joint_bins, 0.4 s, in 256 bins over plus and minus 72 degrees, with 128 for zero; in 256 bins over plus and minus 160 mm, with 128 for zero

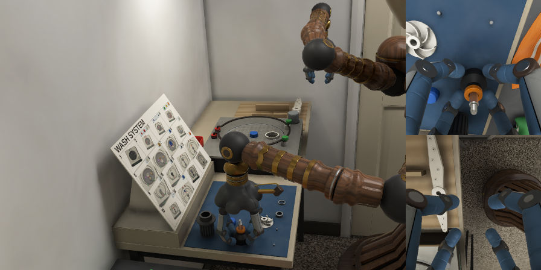R joints -44 113 56 135 51 95 -49, 361 -391 1048, 0 0 -100, -63 78 0, 68, tips 0 -43 179, 44 1 178, 0 44 179, -44 0 179. L joints 73 95 -82 98 96 -97 -15, 641 510 888, 0 0 -100, -75 66 0, 47, tips 0 34 178, 33 1 179, 0 -33 178, -33 1 178. Torso joints 96. Camera 507 1494 1679, 19 -88 -43, -98 -17 -10

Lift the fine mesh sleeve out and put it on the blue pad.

128 128 128 128 128 128 128 89 128 128 128 128 128 128 128 128 128 128 128 128 128 128 128 128 128 128 128 71 128 128 128 127 127 128 128 128 128 129 128 128 128
